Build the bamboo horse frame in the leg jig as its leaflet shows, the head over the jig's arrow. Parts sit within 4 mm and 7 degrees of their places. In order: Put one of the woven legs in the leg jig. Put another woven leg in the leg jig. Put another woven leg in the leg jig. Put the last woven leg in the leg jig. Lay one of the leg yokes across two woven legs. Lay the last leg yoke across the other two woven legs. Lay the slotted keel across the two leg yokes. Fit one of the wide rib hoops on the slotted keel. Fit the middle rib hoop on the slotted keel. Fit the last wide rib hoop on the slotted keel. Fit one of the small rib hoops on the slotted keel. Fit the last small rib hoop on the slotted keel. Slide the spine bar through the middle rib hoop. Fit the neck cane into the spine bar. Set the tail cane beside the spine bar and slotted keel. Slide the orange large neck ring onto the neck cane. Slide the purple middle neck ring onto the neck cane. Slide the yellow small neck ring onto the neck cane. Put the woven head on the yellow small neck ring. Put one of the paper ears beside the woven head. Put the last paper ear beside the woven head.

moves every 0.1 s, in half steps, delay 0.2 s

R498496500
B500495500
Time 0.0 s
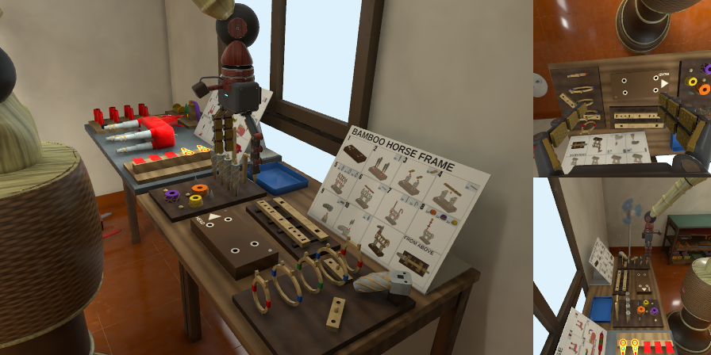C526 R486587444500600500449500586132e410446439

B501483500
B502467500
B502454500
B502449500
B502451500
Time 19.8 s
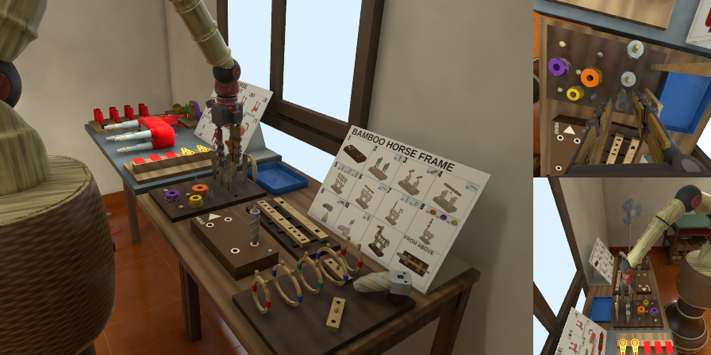C526 R472623540500600500567500574042e428478482

hold
hold
hold
hold
hold
hold
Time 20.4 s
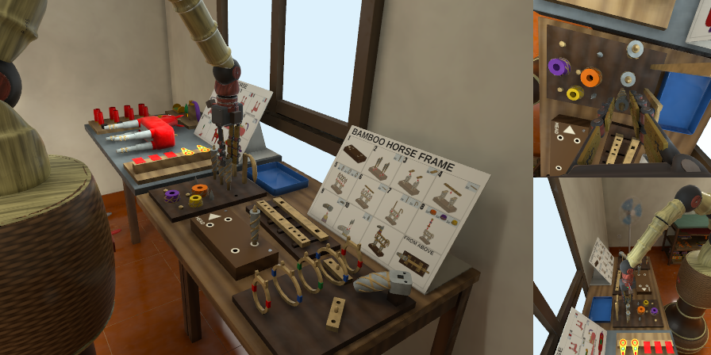C526 R472623540500600500567500574024e428478482

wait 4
R500490496
R500478496
R501466488
R501464474
R504466445
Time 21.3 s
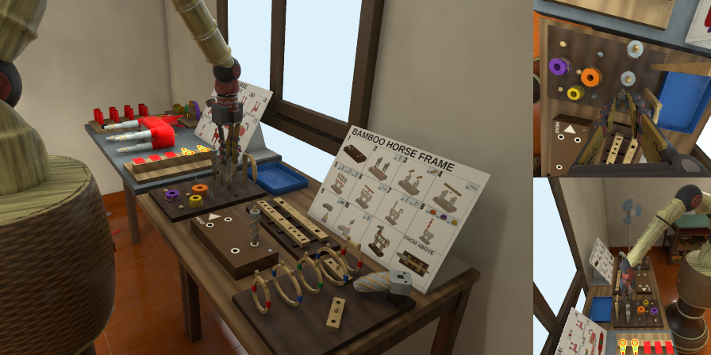C526 R473621540500600500567500574023e427476480

R505468413
R507470391
R508474383
R510478380
R510480380
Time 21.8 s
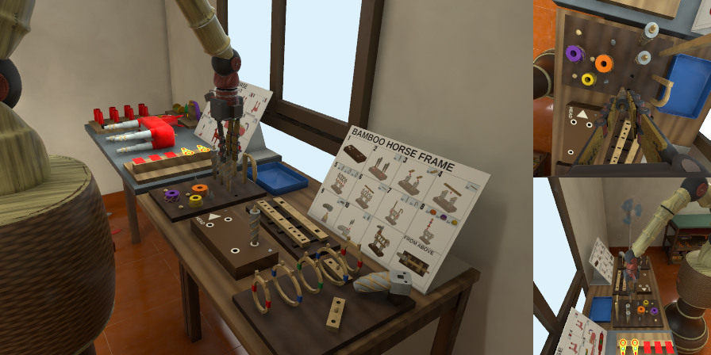C526 R474614521500600501567499574023e426465467

R508482383
R508486385
R507490397
R507496415
R504504441
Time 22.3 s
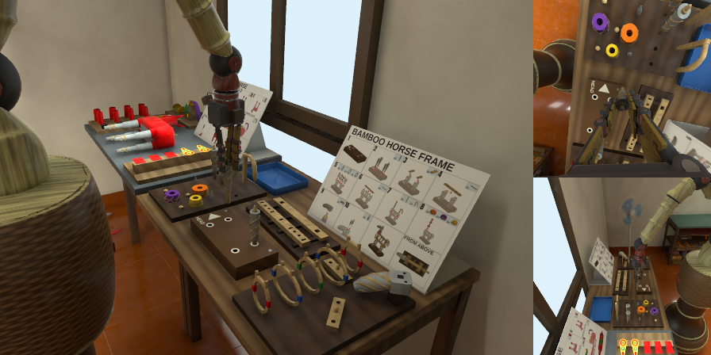C526 R476610492500600501567499574023e426457451

R501512468
R501512488500500500500
hold
R500500498
hold
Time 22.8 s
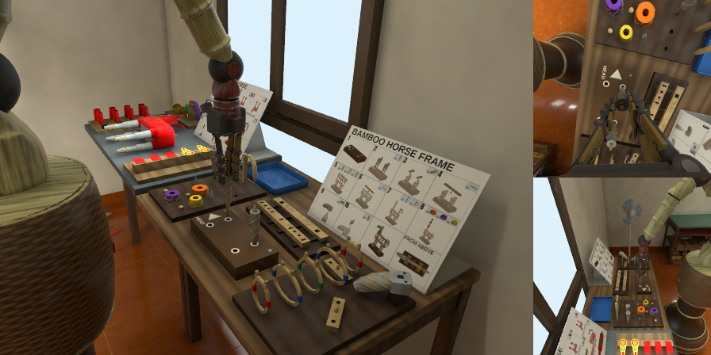C526 R477612482500600501567500574023e427457448

hold
hold
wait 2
R500498498
R500504498
R500508498
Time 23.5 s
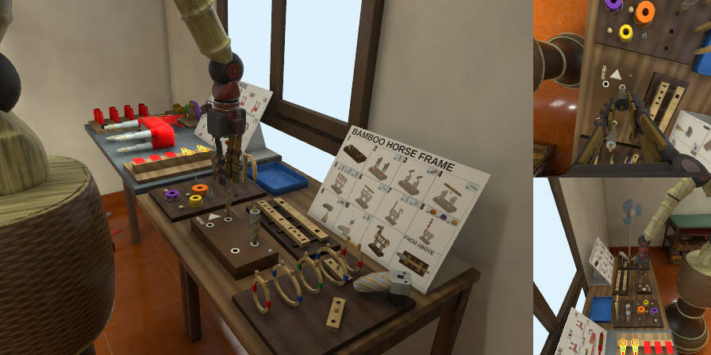C526 R477613482500600501567500574023e427457448

R498510496
R498508496
R498510496
R500510498
R500510498
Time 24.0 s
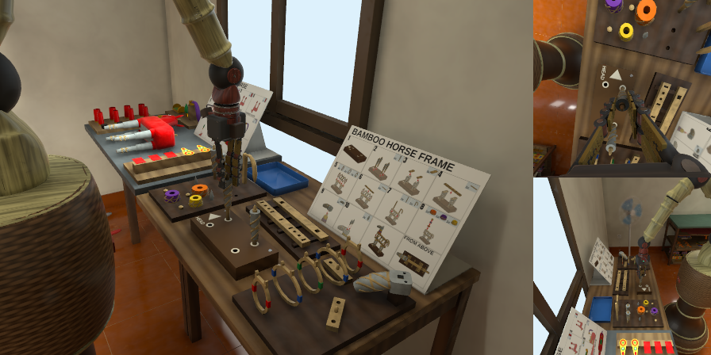C526 R477616482500600501567500574023e429459449

R500508498
R500508498
R500508498
R500510498
R498510496
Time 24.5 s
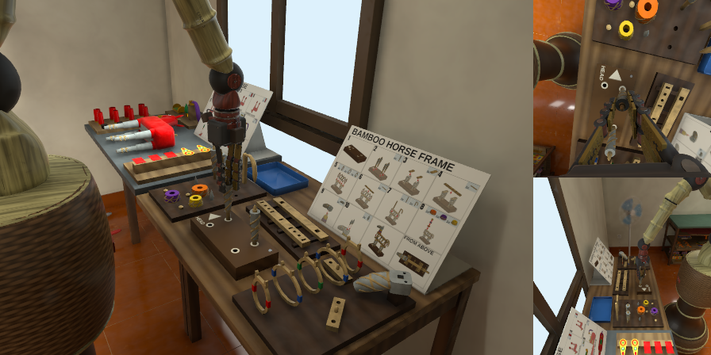C526 R477619482499600501567500574023e431461450

R498510496
R500508498
R500508498
R500508498
R498508498
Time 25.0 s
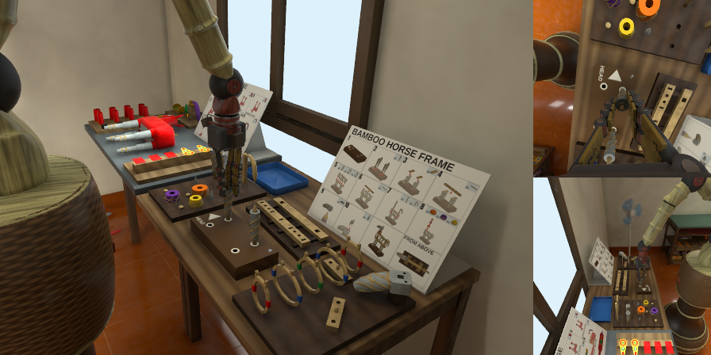C526 R477622482500600501567500574023e432463451

R498506498
R498504496
hold
hold
hold
R500496498
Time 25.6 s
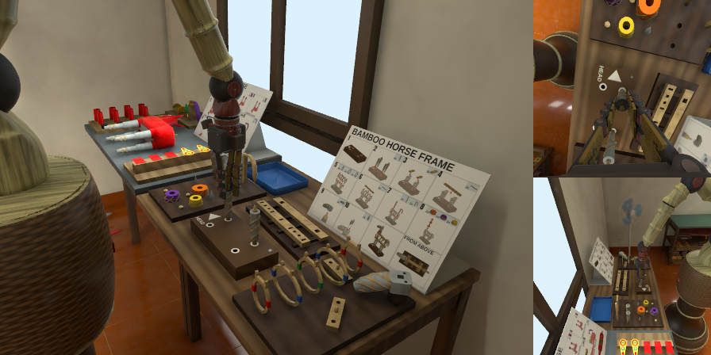C526 R477623482500600501567500574023e433464452

hold
hold
hold
R498498496502500500519
hold
R500498498500500500500
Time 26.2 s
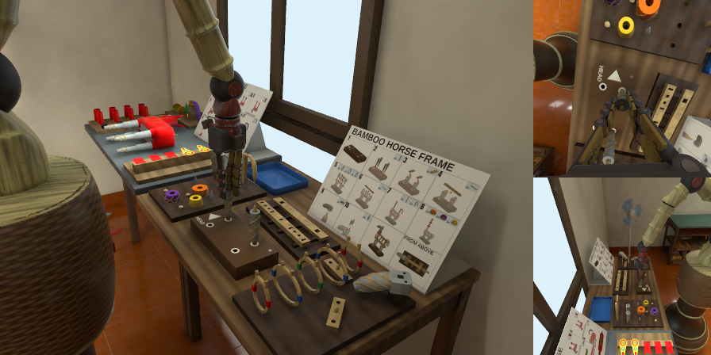C526 R477623482500600501567500574023e433463452

R500498498
hold
hold
hold
hold
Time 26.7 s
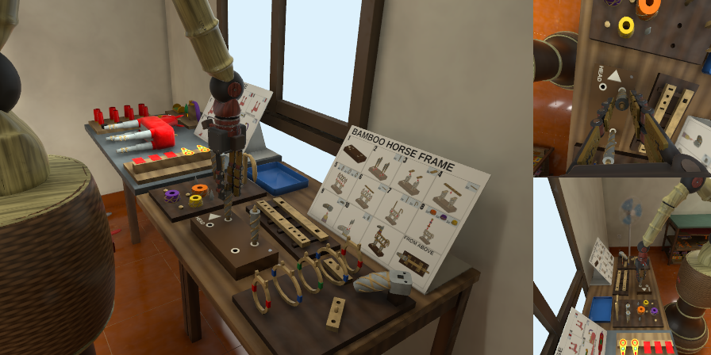C526 R477623482500600501567500574040e433464452

R500496498
R500486498
R498470496
R498452496
R498440498
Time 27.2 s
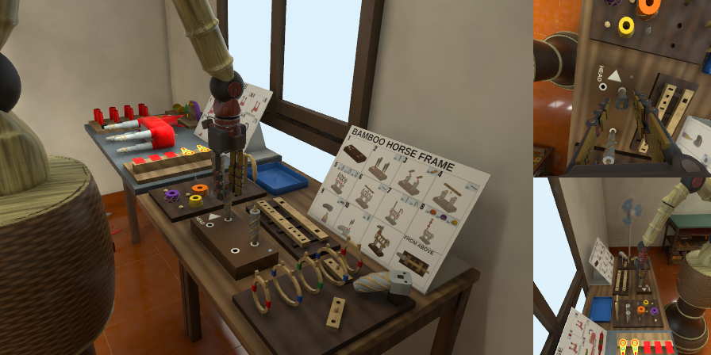C526 R477622482500600501567500574042e431462451

R497442512
R494452535
R489468564
R487476590
R483486602
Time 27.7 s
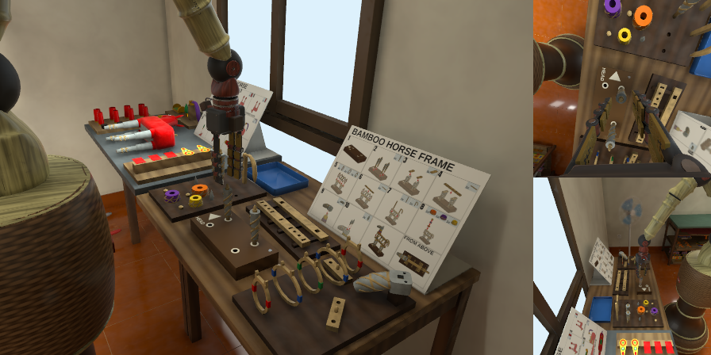C526 R476609486500600501567499574042e425456450

R481490607500500500500
R481494607
R481496605
R481500605
R481500607502500500500
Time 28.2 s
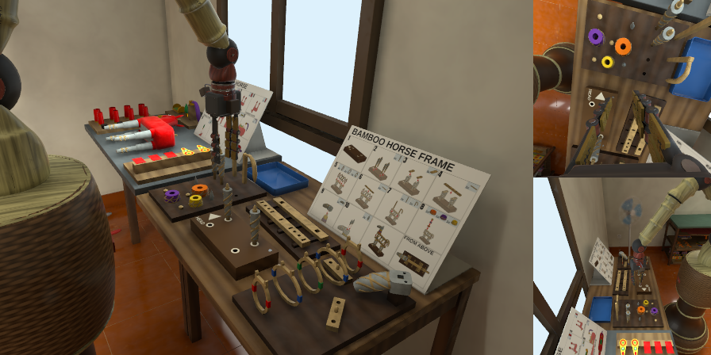C526 R472607513500600500567500574042e423460464

R481502603
R482502600
R485504588502498500500
R488506574
R491506551
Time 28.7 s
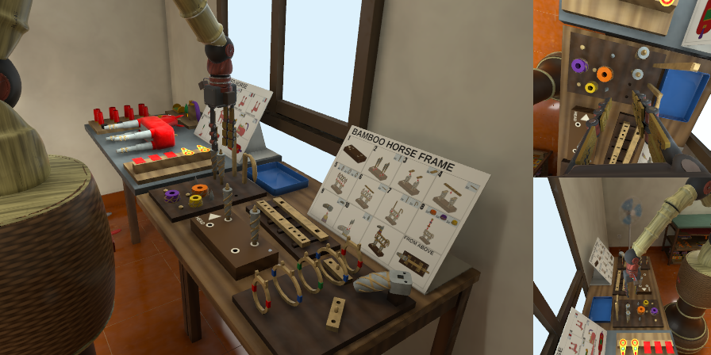C526 R467608540500600499567500574042e421469478

R493508531
R495506513
hold
hold
hold
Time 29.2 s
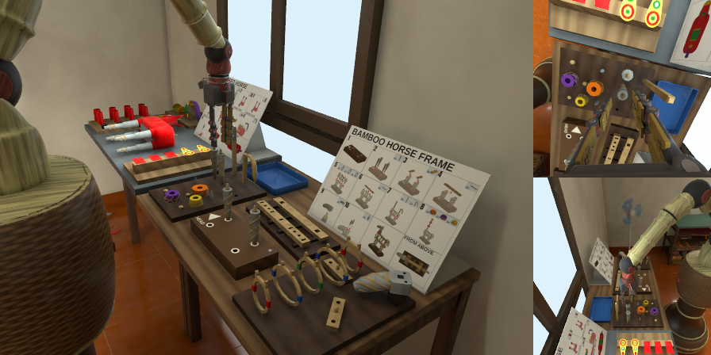C526 R465611550500600500566500575042e421473483

hold
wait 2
R500514498
R500534498
R500552498
R500550500
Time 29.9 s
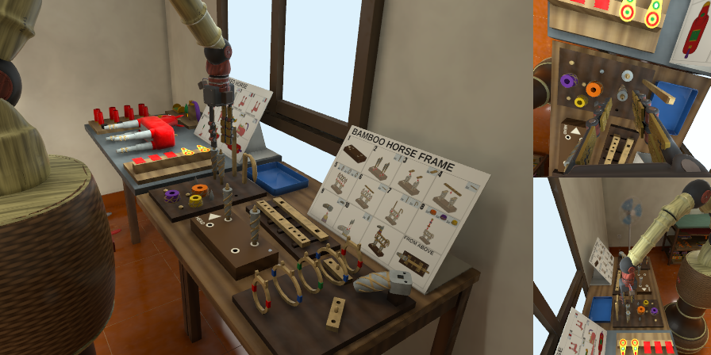C526 R465613550500600500566500575042e422475484

R500540498
R500524496
R500510496
hold
hold
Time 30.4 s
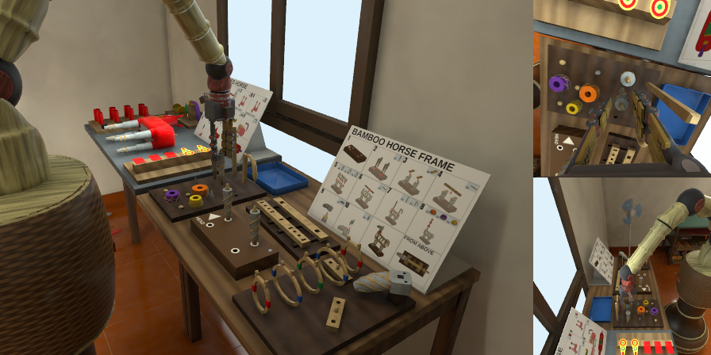C526 R466623550500600500566500575042e424481487

hold
hold
R500496498500500500478
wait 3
R498496496
hold
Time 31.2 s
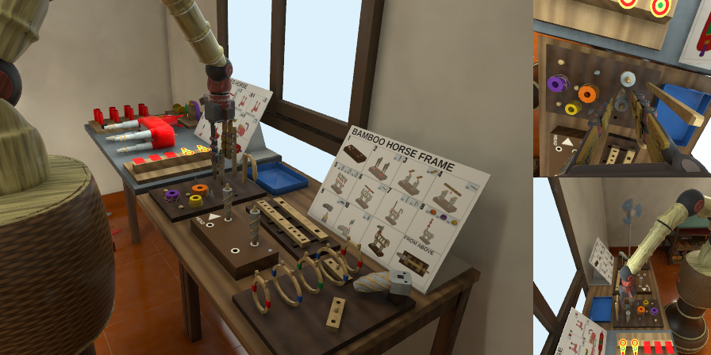C526 R466624551500600500566500575030e424481487

hold
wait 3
R500488498
R500476498
R500454496
R499432494
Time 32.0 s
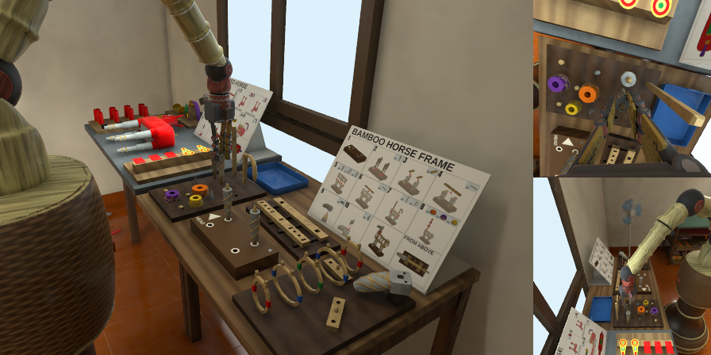C526 R466623551500600500566500575023e424480487

R503412488
R503396474
R507396455500496500500
R511400436500488500500
R514418418498480502500
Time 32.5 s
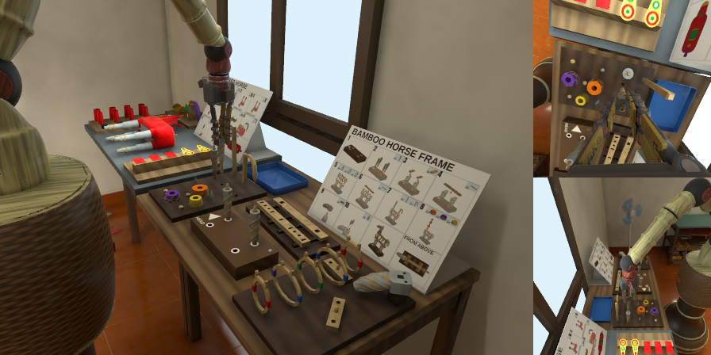C526 R466604547501600501566499575023e419466477

R516434406498474502500
R519454395498468500500
R520468387498466500500
R520480381498464500500
R520486381498464500500
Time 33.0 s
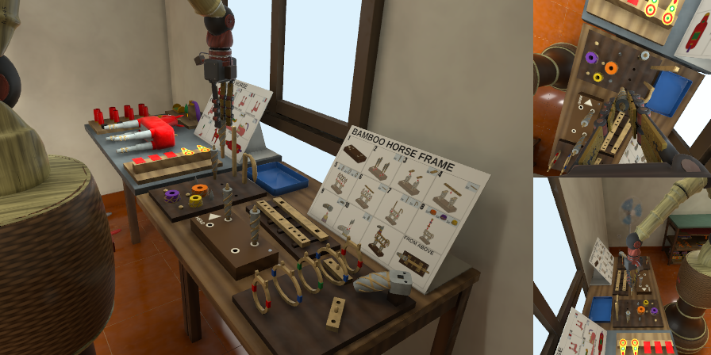C526 R470587525500600501550499587023e416452459

R520488381498464500500
R520490383498466500500
R520490381498466500500
R520490381498466500500
R520490381498464500500
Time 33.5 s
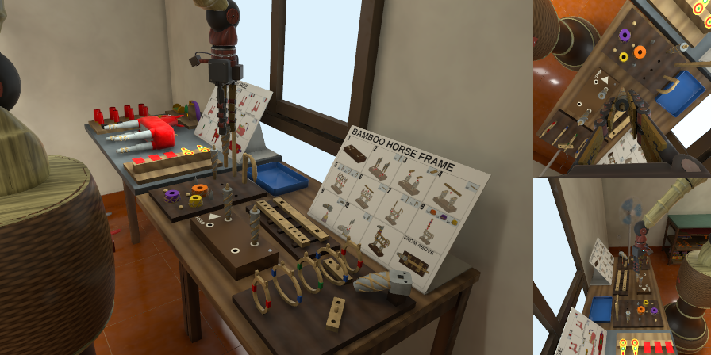C526 R475584497500600501522499598023e413446443

R520492381498464500500
R520500383498466500500
R520512383498466500500
R521532389498466498500
R517554398498468498500
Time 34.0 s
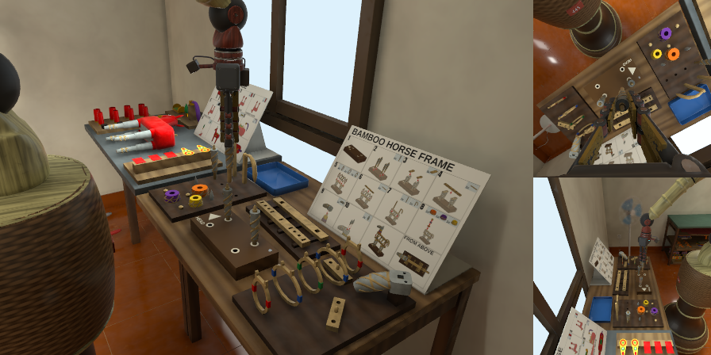C526 R480583468499600502492498600023e412443431

R514574418498474498500
R510592439498482500500
R506594461498490500500
R500586478
R499564490
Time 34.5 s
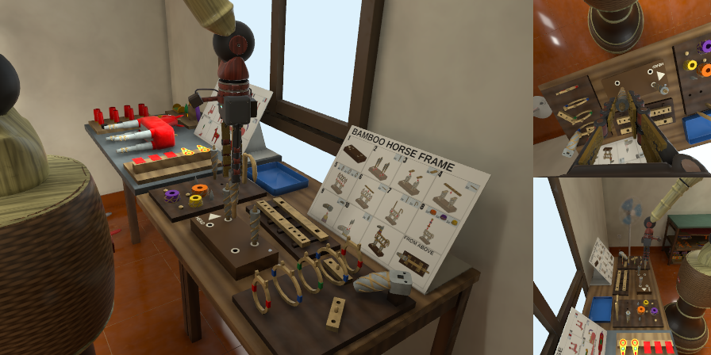C526 R484600447499600501470499596023e424450428

R495544494
R498522498
R498508498
hold
hold
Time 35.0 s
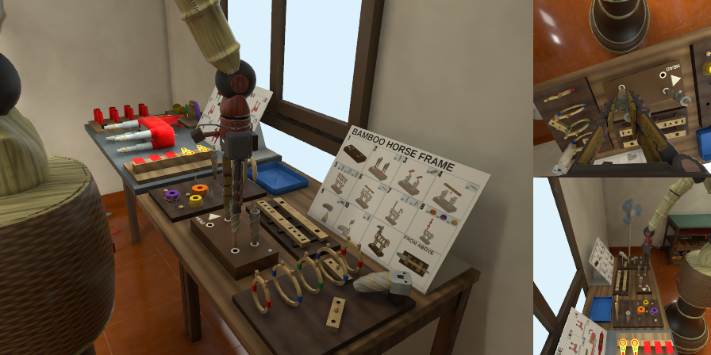C526 R484613445499600500470499595023e431455429

R498498500
hold
R498498500
R498498502
hold
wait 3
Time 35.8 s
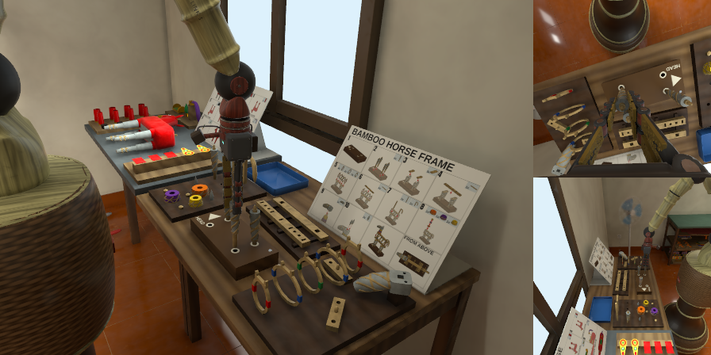C526 R484613446499600500470499595023e431455430

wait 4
R498496498
hold
hold
hold
R500500496
R499504494
R499506494
hold
R500502498
R498506500
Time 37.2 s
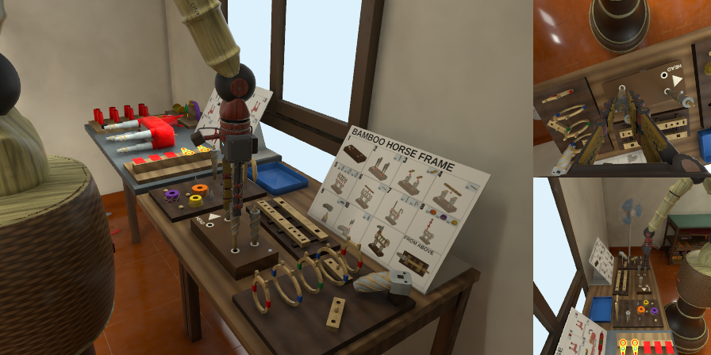C526 R484614445499600500470499595023e432456429

R498510500
R498510500
R498508498
R498508498
R498510498
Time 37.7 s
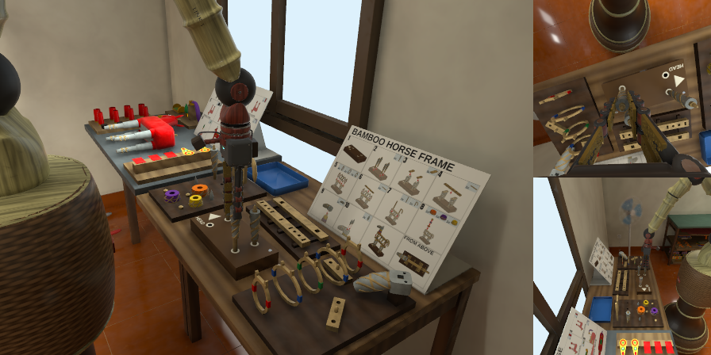C526 R484617445499600500470499595023e433458430

R498510498
R498510498
R498508498
R498508500
R498508500
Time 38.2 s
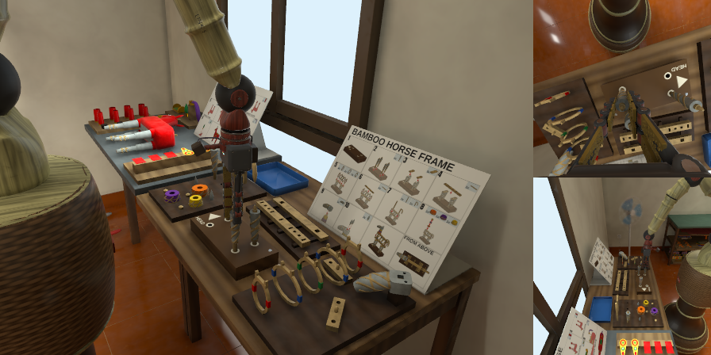C526 R484620445499600500470499595023e435460430

R498510500
R498510498
R498510498
R500506498
hold
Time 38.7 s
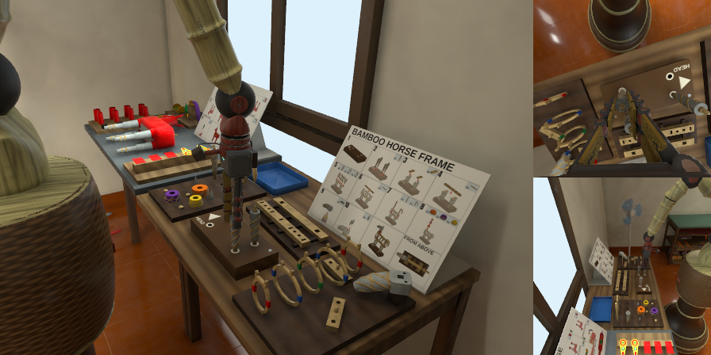C526 R484623445499600500470499595023e437461431

hold
R498498500
hold
hold
hold
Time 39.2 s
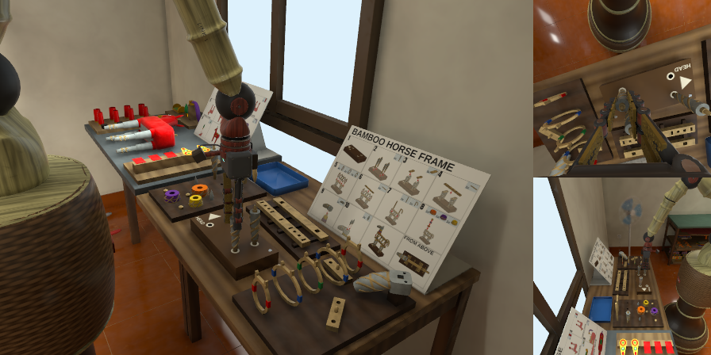C526 R484623445499600500470499595023e437462431

hold
hold
hold
hold
R498496498500500500519
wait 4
R500498500
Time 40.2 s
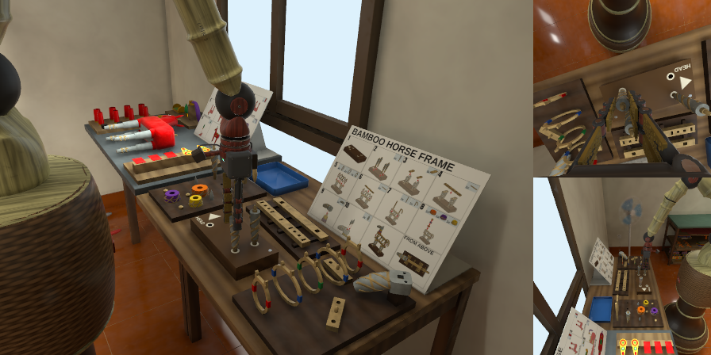C526 R484623445499600500470499595034e437461431

R500494500
R498478500
R498458498
R496436500
R495428509
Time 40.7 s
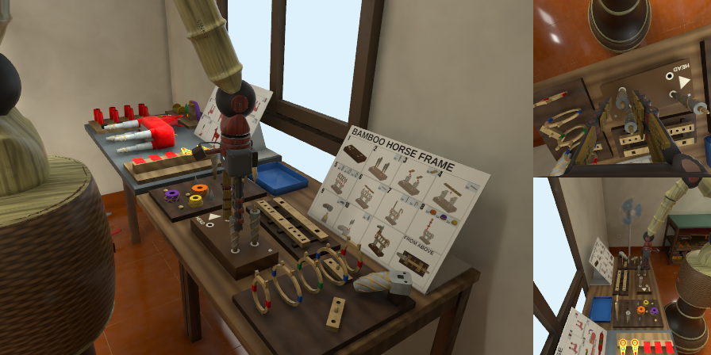C526 R484619445500600500470499595042e435459430

R492432537
R485448566
R479466591
R475480603
R473488609500500500500
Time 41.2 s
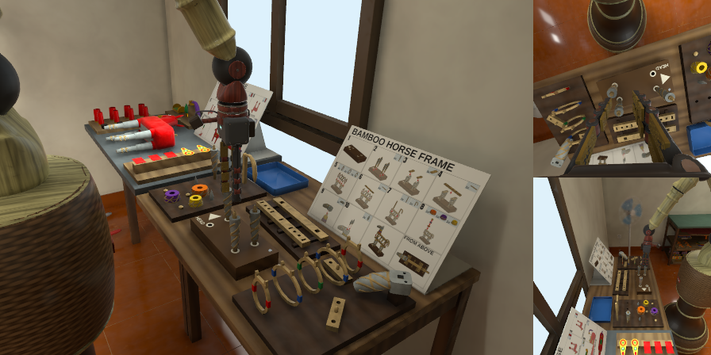C526 R482605456500600500470500595042e424452433

R473494609
R475500607
R473502607
R475502607
R475502609
